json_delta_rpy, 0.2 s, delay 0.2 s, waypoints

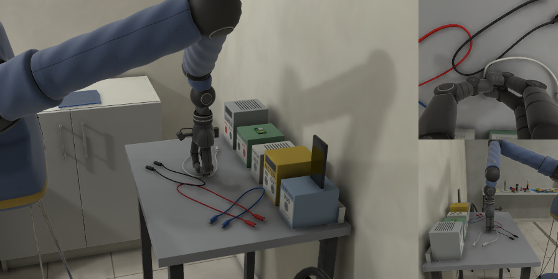R 649 -87 13, 0 0 -100, 7 100 0, 0, tips 0 -2 155, 15 6 155, -15 1 159. Camera 181 -1455 778, 31 86 -41, 94 -34 0

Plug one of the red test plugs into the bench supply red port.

{"arm": {"position": {"x": 3.4, "y": 9.4, "z": 40.0}, "rotation": {"roll": 0.0, "pitch": -0.1, "yaw": 0.0}, "thumb": {"thumb_x": 0.0, "thumb_y": -2.8, "thumb_z": 1.2}, "index": {"index_x": 0.0, "index_y": 4.1, "index_z": 3.2}, "middle": {"middle_x": 0.0, "middle_y": 3.1, "middle_z": -0.8}}}
